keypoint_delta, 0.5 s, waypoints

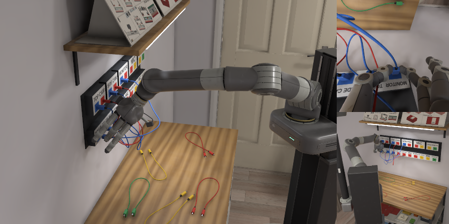R -217 745 1376, -60 80 -1, -18 -15 -97, 12, tips 0 -11 175, 30 95 177, 0 25 179, -30 95 176. Base. Camera 1852, 0 42 91, 100 -1 0

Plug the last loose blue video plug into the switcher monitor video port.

R493502501497498487502502512t500532481i500501499m500447469r500500500 B500500500
